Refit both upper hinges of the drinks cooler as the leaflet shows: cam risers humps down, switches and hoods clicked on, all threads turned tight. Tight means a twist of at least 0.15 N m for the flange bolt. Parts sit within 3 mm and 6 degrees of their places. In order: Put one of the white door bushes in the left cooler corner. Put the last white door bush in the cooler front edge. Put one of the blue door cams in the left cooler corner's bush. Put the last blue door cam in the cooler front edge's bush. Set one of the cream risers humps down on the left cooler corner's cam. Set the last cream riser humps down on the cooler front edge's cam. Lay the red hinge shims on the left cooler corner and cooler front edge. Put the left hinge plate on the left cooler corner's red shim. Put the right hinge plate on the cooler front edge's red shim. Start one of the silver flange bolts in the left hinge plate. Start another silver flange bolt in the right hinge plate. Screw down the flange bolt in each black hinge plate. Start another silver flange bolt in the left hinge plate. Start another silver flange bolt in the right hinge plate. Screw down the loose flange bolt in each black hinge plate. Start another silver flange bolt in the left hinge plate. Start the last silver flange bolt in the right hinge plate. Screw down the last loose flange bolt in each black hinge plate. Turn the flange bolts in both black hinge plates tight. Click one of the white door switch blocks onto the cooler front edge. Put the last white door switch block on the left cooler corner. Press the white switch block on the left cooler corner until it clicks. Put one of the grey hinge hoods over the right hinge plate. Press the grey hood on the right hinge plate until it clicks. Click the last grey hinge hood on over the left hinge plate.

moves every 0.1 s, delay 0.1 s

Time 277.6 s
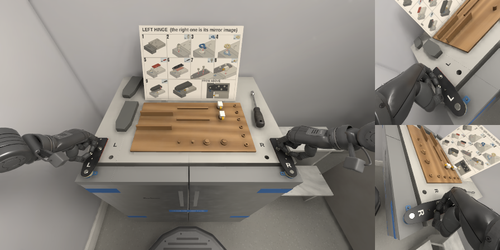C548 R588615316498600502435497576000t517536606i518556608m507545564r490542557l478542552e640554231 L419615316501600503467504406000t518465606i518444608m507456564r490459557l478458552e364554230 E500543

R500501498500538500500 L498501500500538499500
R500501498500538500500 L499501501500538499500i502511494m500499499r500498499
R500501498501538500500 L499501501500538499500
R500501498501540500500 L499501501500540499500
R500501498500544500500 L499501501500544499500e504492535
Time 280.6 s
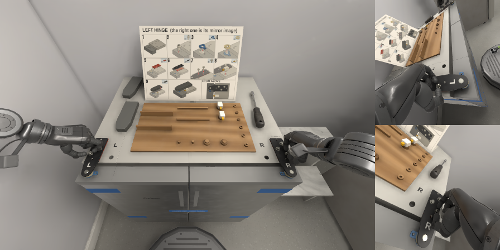C548 R588615315500600503493497600006t517532606i518563608m507543573r490540563l478540556e640555230 L419615317503600502417503444007t517468606i518437608m507456569r490459560l478460554e365553236 E500543

R501500502500462501500m499500501 L500500500500461499500m499501505r500501505l500500503
R500499502500462501500r500500502l500500501 L500500500500462500500r500501504l500500502
R500499502501462501500l500500501 L500500500500462500500m500500502
R500499502501462500500 L499500500500462500500r500500501
R499500501500461500500l501499501 L499500500500460500500l501500501
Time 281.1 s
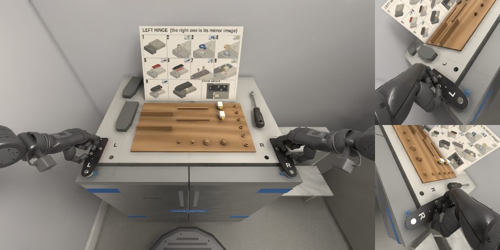C548 R588615316497600503439496579006t517532606i518563608m506543574r490540565l478540558e640555228 L419615316502600503462504408007t517468606i518437608m506457574r490460565l478460558e364554229 E500543

R498500501500459500500l501499501 L499499501500459500500
R498500501500457501500 L499500501500457500500
R498500501500452501500 L499500501500452501500e504491548
R498500500500447501500t500503500i500496500 L499501500500447501500t500497500i500504499
R498501500500443500500t500505500i501495500 L499500500500443501500t500495501i500505500e520485574
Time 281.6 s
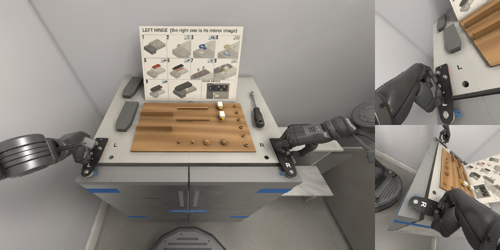C548 R587615316496600500401496516006t517532606i518563608m506543574r490540566l479539559e639551243 L419615316499600504536504407007t517468606i518437608m506456574r490460566l479460559e365553240 E500543

R498501500500440500500i501494500 L500502499499440500500t500496500i500505500
R499500500500439500500i501494499 L500500500499439501500i500505500
R498500499500439500500t500497500i501494500e475495548 L500500500499439501500t501502499i501505500
R498500498500439499500t500499499i500498499 L500499500499438501500i501505499e530499546
R499500498500447499500t500502498i500497498m500500499r500500499l500500499 L500499499499446501500t501500499i500501499
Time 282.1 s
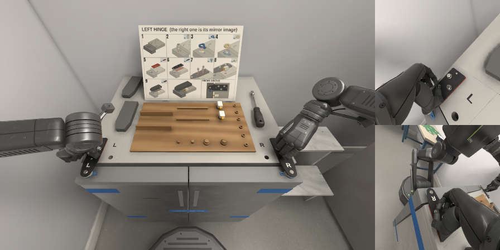C548 R586615315497600497444496417001t518533606i519556609m506543574r490540566l479539559e626547272 L419616315496600502600504493003t517468607i519444608m506456574r490460566l479460559e380549276 E500543

R500500499500476499500i500497497m500500497r500500497l500500498 L501499499499475500500t501495498i501503498m500500499r500500499
R501500499500509499500t500504499i501495498l500500497 L500499498499508500500t501491496i501506496m500500497r500500497l500500497
R502499499500539499500t500502499m500500497r500500497e515502478 L499499498499538500500t501489495i501509495e486493482
R501499500500555500500m500500498r499501498l500501498 L498500499499555500500m500500497r500500497
R502500500500563500500t501503499m500500498 L499499500499563499500i502509495m500500497r500500497l501499498
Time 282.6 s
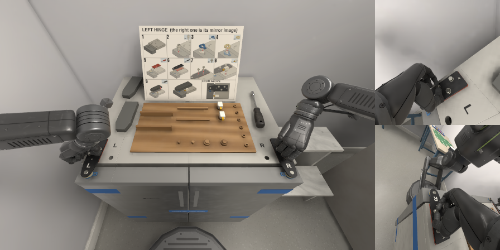C549 R587615315498600496429496430000t517535605i519556608m506543570r490540562l479539556e629548268 L419616315496600502596505474002t518467607i518444608m506456571r490460563l479460556e378548273 E500543

R502500500500564500500i500495497m500500498r500501498l500501498e526505445 L499500500499564500500m500500497r500500497l501499498
R502500500500562500500t502504499i501494497m500501498r500501498 L499500499500562500500m500500497r500500497l500499498
R502500500501560500500 L499500499500560500500m500500497r500500497l500500498
R502500499501554500500t502505498i502493496m500501498r500501498l500500499 L499500499500554500500
R501500498501549500500 L499500499500549500500i501510494m500500497r500499498l500499498
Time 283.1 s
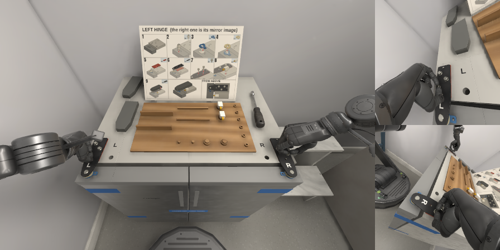C548 R587615316497600500403497524000t517535605i519556608m506544567r490542560l478540554e639551243 L419616316499600504527504404001t519466607i519444608m506456567r491460559l479459553e365552241 E500543

R501501498500546501500t501507497i501491494m500500497r500501498l500501498 L499500499500546499500
R501501498500543501500 L499500499500542499500
R501501498500540500500t501509497i501489494m500500498r500501498 L499500499500539499500m500499498r499499499l500500499
R500501498501538500500 L499500500500538499500
R500501498501538500500 L499500500500538499500
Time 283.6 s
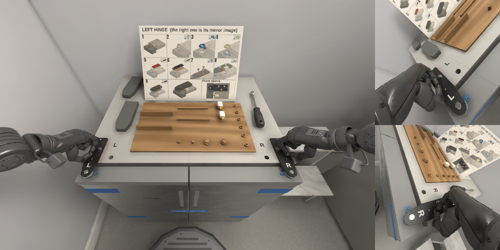C548 R588615316498600503444497583000t517536605i518556608m506545564r490543557l478541552e640554228 L419616316501600503456503410001t519465607i518443608m506455563r490459557l478458551e364554230 E500543

R500501498500538500500t502508497m500501499r500500499l500500499 L499500500501537499500t498492495r500499499
R500501498500538500500 L499500500501538499500
R500501498500539500500 L499500500500539499500
R499501498500543500500 L499500500499543499500e502492532
R499501498501546500500 L499500500500546500500
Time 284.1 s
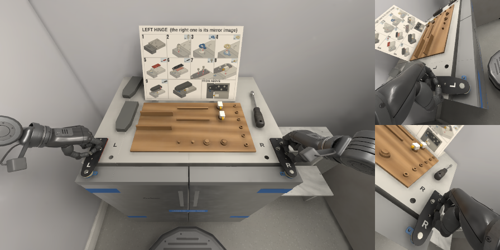C548 R588615316500600503500497600000t517536606i519556609m506546563r490543556l478541551e640554229 L420616316504600502414504449001t518465607i518443609m506455563r490458556l478459551e365553235 E500543

R499501498501551500500 L499500500500551500500e509488546
R499501498500557500500e485490570 L499500500500557500500
R498501498500563500500 L499500500499562499500
R498501498500564499500e469490575 L500499500499564499500e525492558
R498501498500565499500 L500499500500565499500
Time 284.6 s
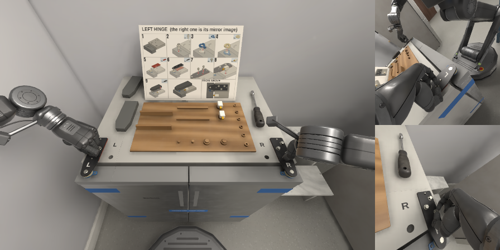C549 R588615314502600503582497558000t517535606i519555609m506545563r490543556l478541551e635550257 L420615316503600498409504541001t517465606i518443609m506455563r490458556l478459551e370549259 E500543

R498501499499564499500e468491552 L500499499500564499500e529493546
R498501499499551499500e473486537 L500499500500551500500
R498501499500528499500 L500499500499527500500t500492496i503512493r500499499
hold
hold
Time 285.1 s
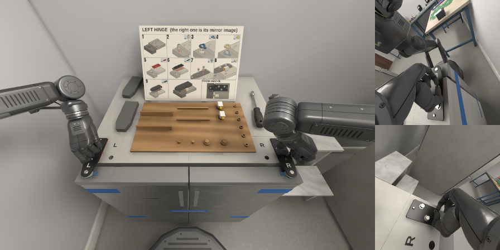C548 R588615314505600499598495482000t517535606i519555609m506545563r490543556l478541551e622546278 L420616315501600495466505594001t516465606i522444609m506455563r490457556l478459551e382546278 E500543

hold
R499500500t501506498i501492495e499496501 L500498500t501494497i498507495
R500499500500496500500t500502499i500497498e499490500 L500497500501496500500t500498499i498503498
R500499500500477500500t500499500i500501500e506487491 L500497501501477500500t500501500i500499500
R501499500500455501500t500498500 L500497502501455500500t501502500i501499500
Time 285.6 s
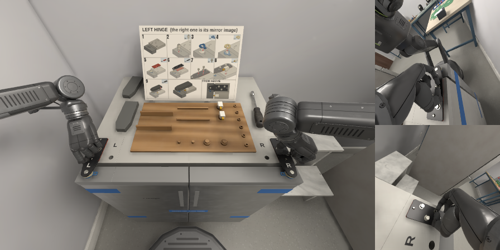C548 R588615314505600499600495493001t517535606i518556609m506545563r490543556l478541551e622543277 L420616315501600496456505590001t516465607i522444609m506455563r490457556l478459551e380546276 E500543

R501499500500443501500t500497500i500502500 L500497502501442500500t501503500i501498500
R501499499501440501500t500497500i500503500 L500498500500440500500t500503500i500498499
R500499500501440500500t500496500i500504500 L499498500500440499500t500503500i500495499m500501503r500501502l500501501e475505447
R501499500501440500500t500499500i499504500m500500501 L499499500500440499500t500501500i499495500
R501499500500443500500i499504499m500499505r500498504l501499504 L499499500501443499500i498497500m500501505l501502503
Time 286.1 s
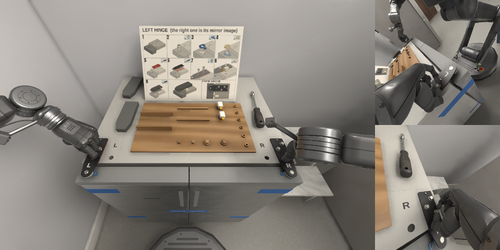C549 R588615315503600502566496575007t517531605i518560609m506545563r490543556l478541551e634545258 L420615316504600498402504520007t516469606i523439608m506456564r490458557l478459552e371549259 E500543

R501499500500447501500t500501501m500500506r500499504l500499503 L500498500501447500500t501500500i497499500m500500506r500501505l501501505
R500499501501452501500i500501500m500500506r500498507l501498506 L499498500500452500500t501500500m500500506l500500504
R500499502501457501500m500500505 L500499500500457500500i498501500m500500505l500500503
R501499502501460501500i500499500m500499504r500499505l501499504 L499500500500460500500i498501500m500500503r500500502l500500502
R501499502500461501500m500499504r500500502 L500500499500461500500m500500502r500500502
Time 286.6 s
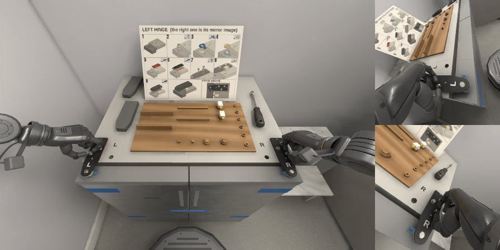C548 R588615315500600503480497598007t517532606i518563609m506544572r490540564l479539558e640555228 L419615316503600502425503434007t517469606i519438608m506457573r490459562l478460557e365554233 E500543

R500499502500462501500r500500502l500500502 L500500499500462500500l500500502
R500500502500463501500 L500499500500462500500m500500501r500500502
R500500502501462500500 L499500501500462500500r500500502
R499500501500460500500 L499500500500460500500l501500501
R498499501500459500500 L499500500500459500500r500501501
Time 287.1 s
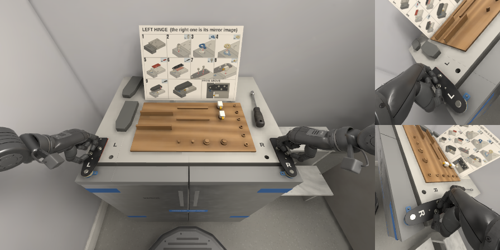C548 R588615316498600502424497565007t517532606i518563608m506544574r490540566l479539560e640554232 L419615316501600503481503402007t517469606i518438608m506457574r490459565l478460559e364554230 E500543

R498499501500457501500 L499499501500457500500r500501501
R498500500500452501500 L499500501500452501500e504491547
R498501500500447501500t500503500i500496500 L499501500500447501500t500497500i500504500
R498500501500443500500t501505500i501494500 L500501500500443501500t500495500i500506500e519487573
R498501500500441500500 L500501500500440501500
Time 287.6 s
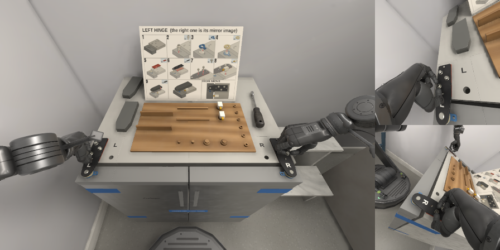C548 R587616316496600499400496496005t517533606i518561608m506544574r490540566l479539560e638550248 L418616316499600503553504415005t517467607i518440608m506457574r490460566l479461559e366552247 E500543

R498500499500440500500t500503500i501494500 L500500500500439501500i501506499
R498500498500439500500t500497500i501494500e475496549 L500500499499439501500t501502499i501506499e532499557
R498500498500439500500t499500498i500497498 L500500499499439501500t501501499i500502499e530498546
R499500498500447499500t500502497i500498497m500500498r500500498l500500498 L501499499499446500500t502497497i501504497m500500499r500500499l500500499
R501500499500476499500t500505498i500497498m500500497r500500497 L501499499499475500500t502491496i501506496m500500497r500500497l500500497
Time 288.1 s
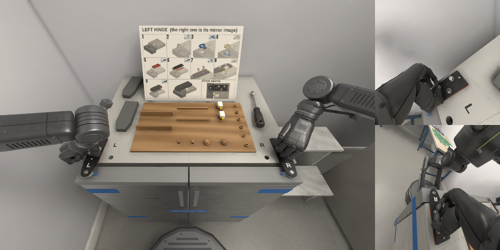C548 R586616315497600496452495412001t518533606i519555608m506544574r490540566l479539560e627548272 L419616315495600501600505502003t516468607i519445608m506457574r490460566l479461559e380550276 E500543

R501500499500508499500l501500497 L500499499499508500500t502489495i502508495
R502500499500538499500m500500497r500500497 L499499500499538500500t502491495m500500497r500500497e487492483
R501500500500555499500i501496498m500500497l501501498e522502465 L498499500499554499500m500500497r500500497l501499498
R502501500500564499500r499501498 L498500500499562499500m500500497l501499498
R502501500500564500500t502504499i501496498l500501499 L499500501500563500500m500500497r500500497l501499498
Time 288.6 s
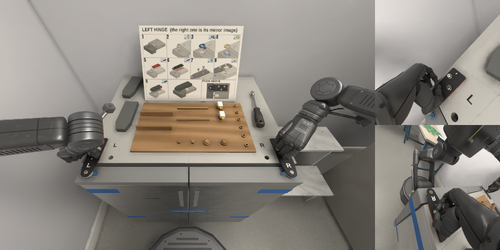C548 R586615315497600497422496437000t517535605i519555608m506544569r490540562l479540556e629548269 L419616315496600501593504463002t518467607i520444608m506456570r491460562l479460556e378548273 E500543

R502501500500563500500i501495498m500500499l500500499 L499500501500562500500m500500497r500500497l500500498
R502501499500560500500t502505499i501494497m500500498r500501499l500500499 L500499500500559500500
R502501499501555500500r500501498l500500498 L500499500501555499500m500500497r499499497l500500498
R502501498501550500500t502506498i501493496m500500498l500501498 L500499500501550499500
R501501498501546500500 L500500499500545499500
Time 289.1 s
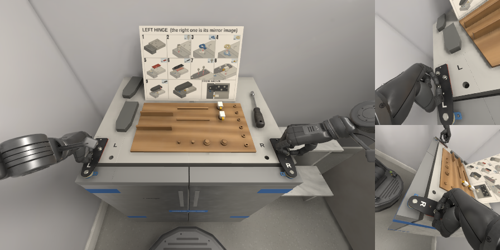C548 R588615316497600501408497540000t517535605i519556608m506544567r490542559l478540554e639552239 L419616316499600504511504401001t519466607i520444608m506456565r490460557l479459552e365553236 E500543

R501501498501542501500t502507497i501492495m500501498r500500498l500501499 L500500499500541499500i501509494m500499498r500499499l500499499
R501501498501539501500 L500500499500538499500
R501501498500538500500t503508497i502491495m500501498r500501498l500500498 L500499500500537499500
R500501497500537500500 L500499500500537499500t499493496i500510494r500498499l500500499
R500501497500538500500 L500499499500537499500
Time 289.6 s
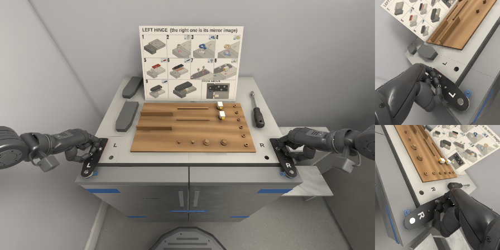C548 R588616316499600502448497585000t517536605i519556608m506545564r490542557l478541552e640554229 L419616317501600503452504412001t519465607i520443608m506455563r490459557l478458552e365554230 E500543

R499501497501538501500 L500500499500538499500
R498502497501539500500 L500500499499539499500
R498501497500542500500 L500500499499542500500e502493532
R498501498500546500500i501490494m500500499r500500499l500501499 L500500499499546500500
R498501498501550500500e493493553 L500500499499550500500e508489548
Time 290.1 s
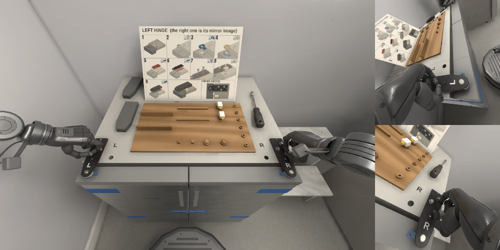C548 R589616316501600503522497598000t518536605i521556608m506545564r490543557l478541551e639554236 L420616317504600502405504470001t518465607i518443608m506455563r490457556l478459551e365552242 E500543

R498501498501557500500 L500500499499557500500
R497501498500562500500e477490578 L500499499499562500500
R497501499500564499500 L500499499499564500500
R497501500500564499500e467496565 L500499499499564500500e527494554
R497501500500565499500e467492554 L499499499499564500500
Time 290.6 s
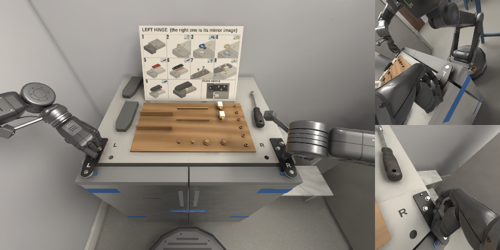C548 R589616314503600501595496531000t518535605i523555608m506545563r490543556l478542550e629550269 L420616316503600498426503567001t517465606i518443608m506455563r490457556l478459551e375548269 E500543

R498501500500554499500e473485539 L499499499499553500500e526489537
R498501500500531499500 L499498500499530500500
hold
hold
Rt504508497i498490494
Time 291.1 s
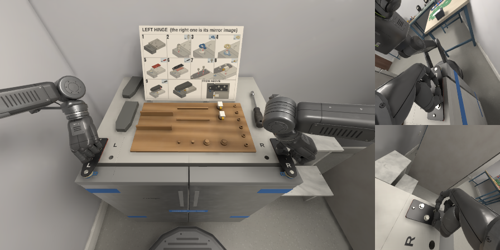C548 R588615314505600499598495482000t517535605i523555608m506545563r490543556l478542550e622546278 L420616315501600496467504594002t517465606i518443608m506455563r490457556l478459551e382545278 E500543

Rt503507498 Lt501494497i502509495
R500500500t501503499i499497498e500495500 Lt500498499i501504498
R500499500501497500500t499500500i503500500e499491500 L499497500500497500500t500501500i500499500
R500499500501479500500t499499500i503501500e505488492 L499496501500478500500t500502500
R501499501500457501500t499498500i502502500 L500496501500456500500t500502500i499498500
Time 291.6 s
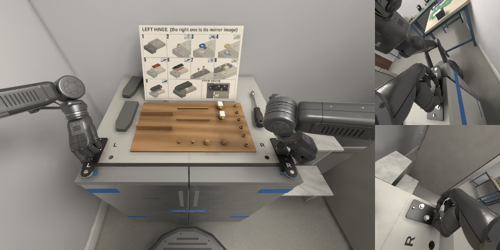C549 R588615314505600499599495486000t517535606i521556608m506545563r490543556l478542550e622544278 L420616315501600496464504593003t516466607i519442608m506455563r490457556l478459551e382545278 E500543

R501499499500444501500t500497500i501503500 L500497501500442500500t500503500i499498500e475505461
R501498499501440500500t500496500i500506500m500499503r500499502l500499501 L500498500500439499500i500498499
R501499499501439500500i499505500m500499505r500500503l501498504 L500498501500439499500t500501500i500497499
R501500500500439500500t500500501i497504500m500500506r500499504l500499503 L500499501500439499500m500500501
R500499501501443501500i497501500m500500506r500497504l501499505 L500498501500442500500t501500500m500501505r500501502l501502503
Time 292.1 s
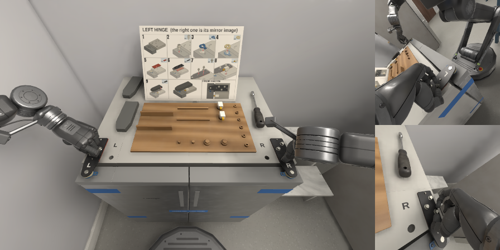C548 R588616315503600502560497580007t517531606i521562608m506544568r490542559l478540553e636547251 L420616316504600499401504512007t517469606i518438608m506455563r490457556l478459551e369549254 E500543

R500499501501447501500m500500505r500498506 L499498500501446500500m500500506r500502506l501502505
R500499501501451501500i498500500m500499504 L499499500501451500500m500500506r500502505l500501504
R500499502501455501500m500499503l500500502 L499499500501456499500m500500506l500501502
R500498502501459501500r500500502l500500502 L500499500500460499500m500501505r500502503l500500502
R501499502501461501500m500500501 L500500500500461500500r500502503
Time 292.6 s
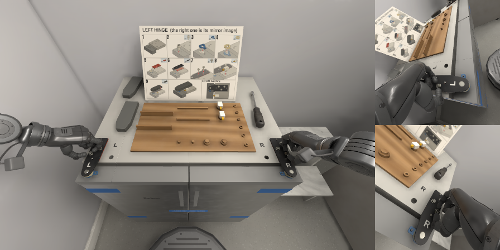C548 R588616315500600503481497598006t517532607i518562608m506543574r490540565l478540558e640555228 L419615317503600502424504435007t517469606i518437608m506456572r490460561l478461556e365554234 E500543

R501499502500462501500 L500500500500461500500m500500502r500501503
R500499502500463501500l501500501 L499500500500462500500l500500502
R499499502500462500500 L499499500500462500500r500499501
R499499502501460500500 L499499500500461500500r500499501
R499500501500459501500l500499501 L499499501500459500500r500499501l501500501
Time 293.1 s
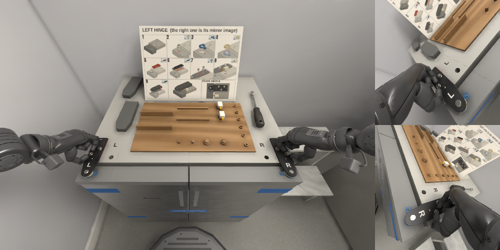C548 R588615316498600502425497566006t517532607i518562608m506543574r490540566l479540559e640554232 L419615316501600503480504402007t517469606i518437608m506456574r490460565l478461558e364554230 E500543

R498500501500458501500 L499500501500458500500r500499501l501500501
R498500500500453501500 L499500501500453501500
R498500500500447500500t500503500i500497500 L499501500500447501500t500497500i500503500l500500501e510492561
R498500500500443500500t500505500i500495500 L500501500500443500500t500495500i500505500
R498501500500441500500 L500501500500440501500
